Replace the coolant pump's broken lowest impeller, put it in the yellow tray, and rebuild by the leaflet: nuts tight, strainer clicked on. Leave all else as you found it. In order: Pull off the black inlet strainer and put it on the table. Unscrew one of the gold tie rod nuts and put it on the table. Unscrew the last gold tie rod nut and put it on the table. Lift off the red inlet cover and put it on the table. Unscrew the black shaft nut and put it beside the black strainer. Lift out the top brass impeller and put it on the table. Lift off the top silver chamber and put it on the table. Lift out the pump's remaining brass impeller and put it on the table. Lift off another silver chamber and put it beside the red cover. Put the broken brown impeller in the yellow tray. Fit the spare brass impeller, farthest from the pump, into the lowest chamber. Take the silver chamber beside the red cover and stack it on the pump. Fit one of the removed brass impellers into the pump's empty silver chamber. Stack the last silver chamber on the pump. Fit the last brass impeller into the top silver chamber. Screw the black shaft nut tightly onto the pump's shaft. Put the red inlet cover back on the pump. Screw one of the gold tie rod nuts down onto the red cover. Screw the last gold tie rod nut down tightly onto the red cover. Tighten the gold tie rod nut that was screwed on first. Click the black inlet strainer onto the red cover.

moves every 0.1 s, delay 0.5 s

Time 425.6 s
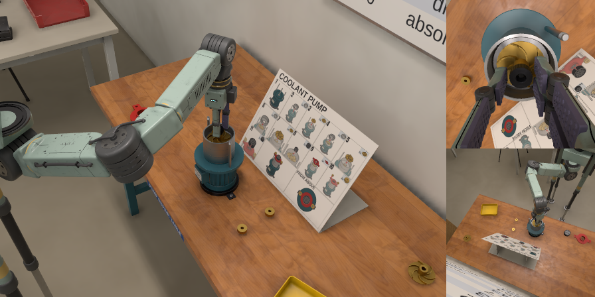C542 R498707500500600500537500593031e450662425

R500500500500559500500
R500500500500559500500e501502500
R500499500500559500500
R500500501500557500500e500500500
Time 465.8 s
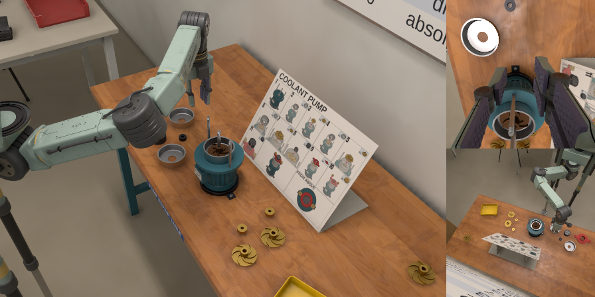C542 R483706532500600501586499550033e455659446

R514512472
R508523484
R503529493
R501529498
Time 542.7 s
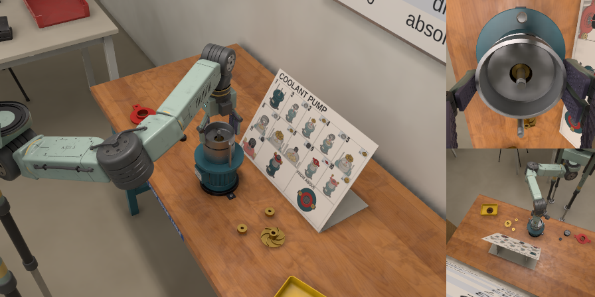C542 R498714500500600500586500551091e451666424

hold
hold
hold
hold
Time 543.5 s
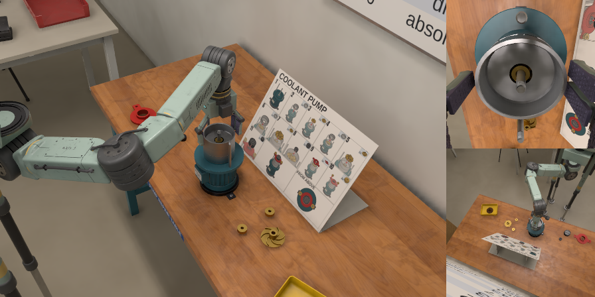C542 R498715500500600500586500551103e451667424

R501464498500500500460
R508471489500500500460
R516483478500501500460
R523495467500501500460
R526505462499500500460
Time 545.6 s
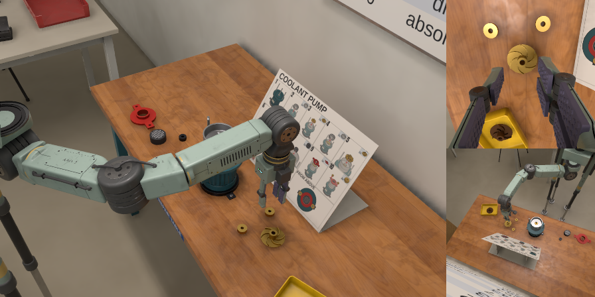C542 R533728450499600501587500550040e450678417

R500500500
hold
R500502500500501500491
R500512500
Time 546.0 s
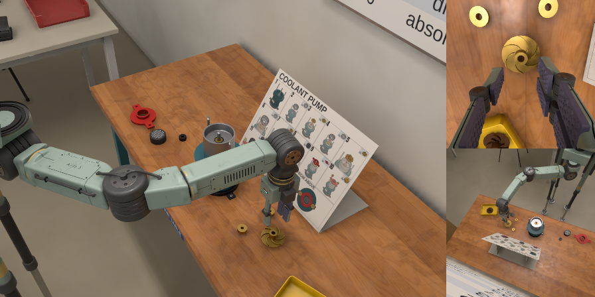C542 R536739446499600500587500550040e451683416

R500523500
R500529500
R500528500
R500522500
R500517500
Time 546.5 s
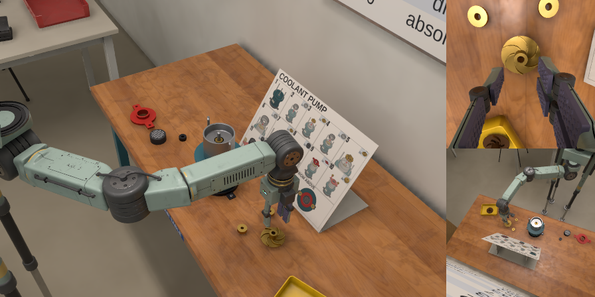C542 R536739446500600500587500549040e451684416

R500510500
hold
hold
R500499500500500500481
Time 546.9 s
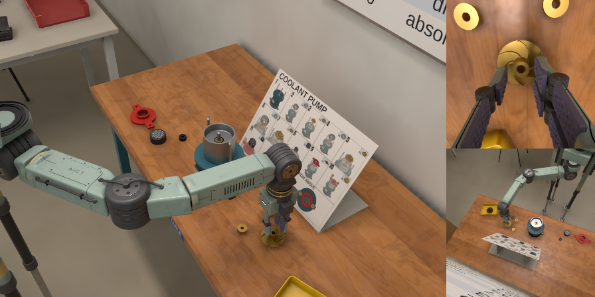C542 R536751446500600500587500549031e451689415

hold
hold
hold
hold
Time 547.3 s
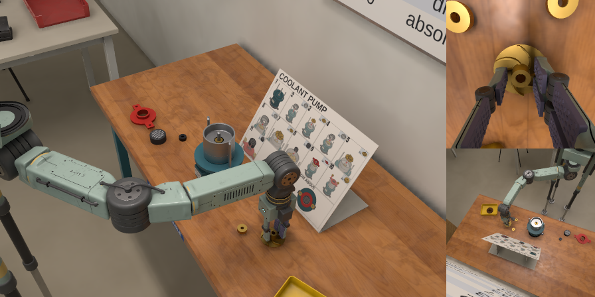C542 R536756446500600500587500549031e451692415

hold
hold
hold
hold
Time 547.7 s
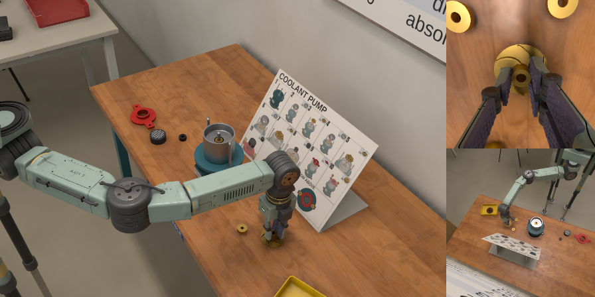C542 R536755446500600500587500549021e451692415

hold
R500487500
R500472501
R498459504
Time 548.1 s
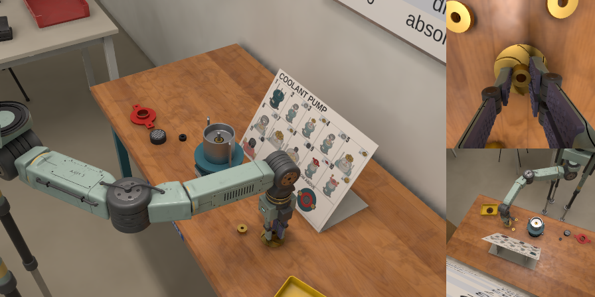C542 R536755446500600500587500549020e451692415

R495453507
R492451511
R489452515500499500500
R486456519
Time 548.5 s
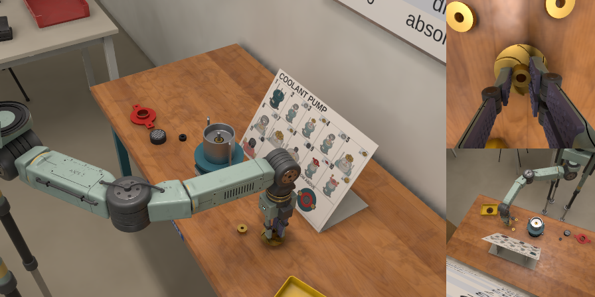C542 R536752446500600500587500549020e451691415

R484458522
R483459525
R482461528
R480464530
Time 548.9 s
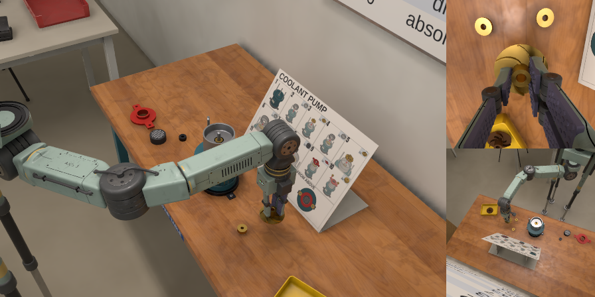C542 R533731450500600500587500549020e450681415

R478467531
R477469533
R476471535
R475475537
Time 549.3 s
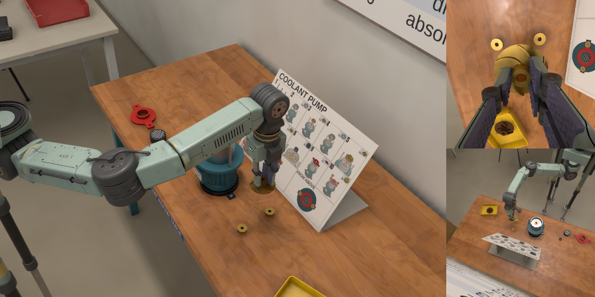C542 R526713460501600500587500550020e448671416

R474479537500499500500
R473486539
R472493540
R477506532
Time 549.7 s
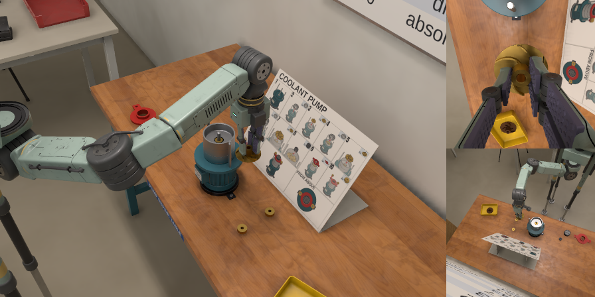C542 R516698474501600500587500550020e447663420

R484517523
R491519513
R497515505
R500508501
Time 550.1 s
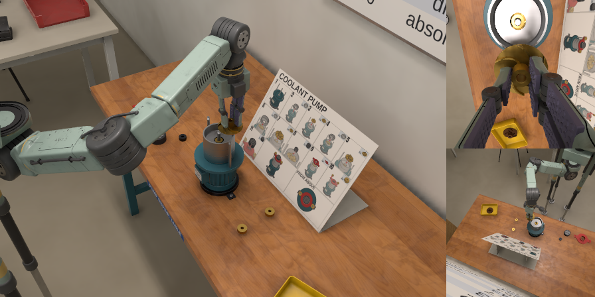C542 R504691491501600500586499551020e447657425

hold
hold
hold
R500504499
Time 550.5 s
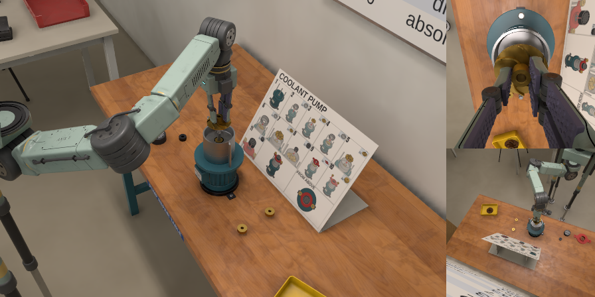C542 R498697500501600500586500551020e449658427

R500508499
R500510500
R500510500
R500509500
R500509499
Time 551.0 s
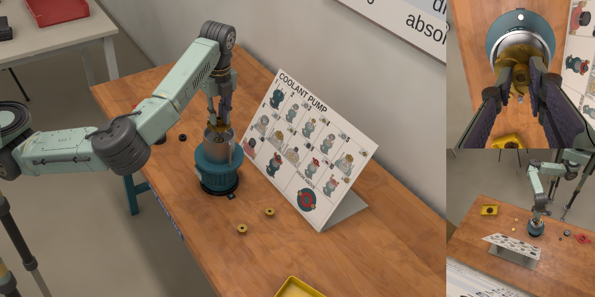C542 R498698500500600500586500551020e449659427

R500514500
R500518500
R500516500
R500511500
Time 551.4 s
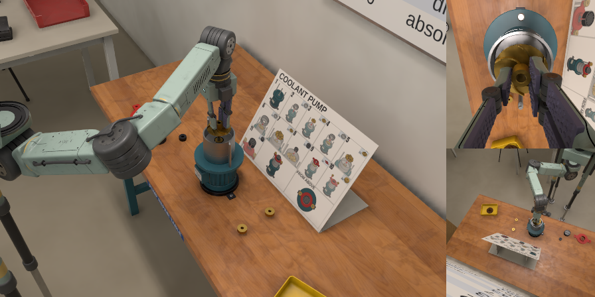C542 R498702500501600500586500551020e450661426

R499506500
hold
R500500500
hold
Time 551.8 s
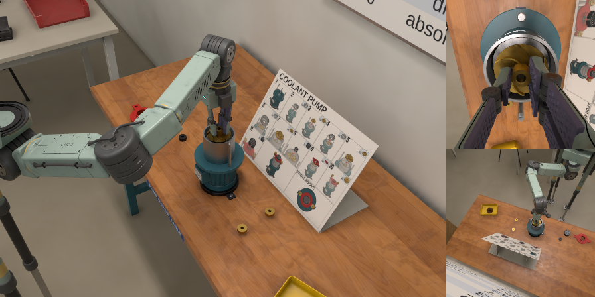C542 R498709500501600500586500551020e450664425

R500501500500500501512
hold
R500500500
hold
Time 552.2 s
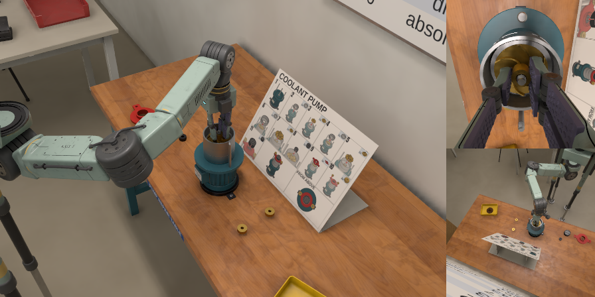C542 R498712500501600500586499551020e450665424

R500498500
R500486500
R500474500
R500468500
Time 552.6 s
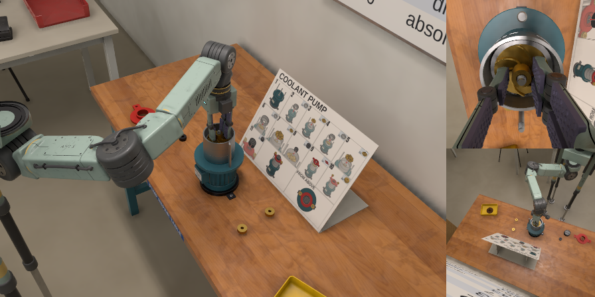C542 R498712500500600500586500551031e451665424

R498468503500500500511
R487480520
R476492539
R471504546
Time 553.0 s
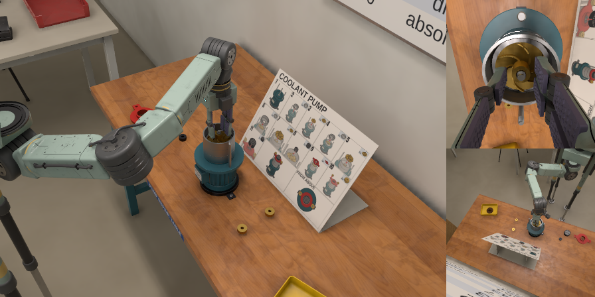C542 R498708500500600500586500551032e450664425

R473513543
R475519540
R475524540
R476528538501501500500
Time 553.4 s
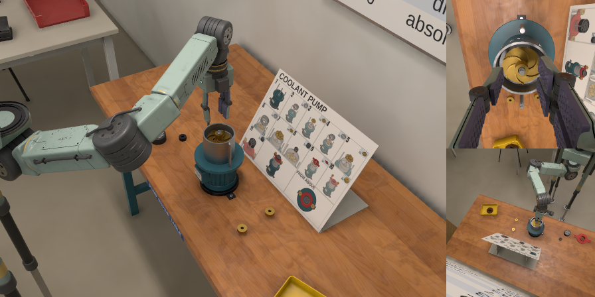C542 R494697506500600500586500551043e450658429

R478530535
R479533532
R481536530500500500500
R483541527
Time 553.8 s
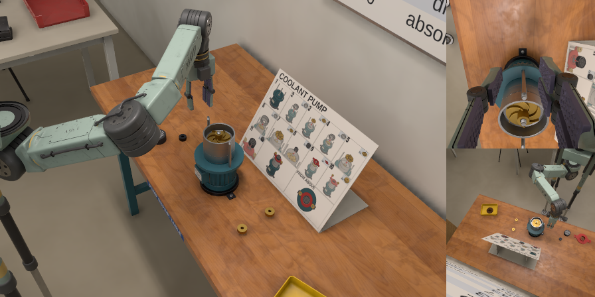C542 R482703525500600500586500551043e453658440

R485544523
R490541516
R494536510
R497527505
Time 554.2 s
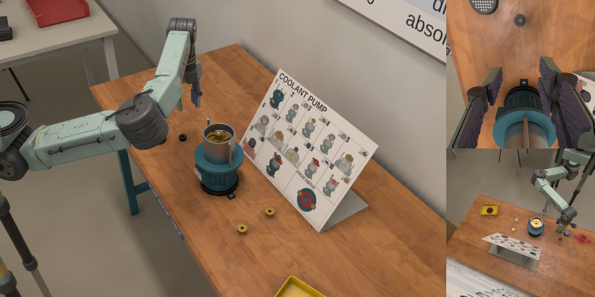C542 R472717540500600500587500550043e456662450

R498519502
R500508500
hold
hold
